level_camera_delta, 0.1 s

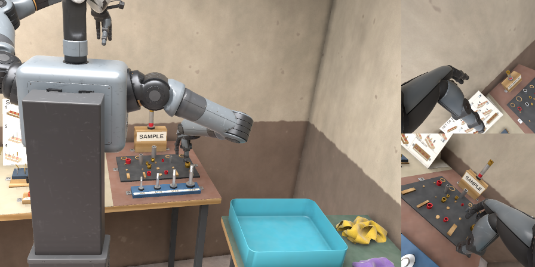R -13 764 1598, -3 100 -2, -40 1 91, 41, tips 17 8 124, 27 86 125, 6 43 74, -13 40 67. L -367 300 1664, 0 100 0, 11 0 -99, 96, tips 17 13 122, 29 -106 123, 6 -107 125, -18 -107 121. Camera 875, 3 38 92, 100 -9 0

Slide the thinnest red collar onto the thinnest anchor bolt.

R474518540500498502482t500515500i499489500m500500500r500500500 L500500500
